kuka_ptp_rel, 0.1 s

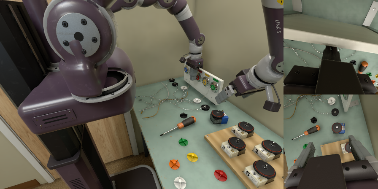R joints 9 42 38 72 51 45 -137, 494 -130 206, 3 55 -83, 100 -6 0, 94. L joints 2 65 19 61 1 35 -2, 549 206 124, -1 -1 -100, 1 -100 1, 5. Torso joints 878. Base. Camera 92 -475 528, 16 83 -53, 96 -25 -11

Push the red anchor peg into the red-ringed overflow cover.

L: PTP_REL {A1 0.03, A2 0.49, A3 -0.29, A4 -0.58, A5 -0.01, A6 0.39, A7 -0.02}
L: GRIP(0.0)
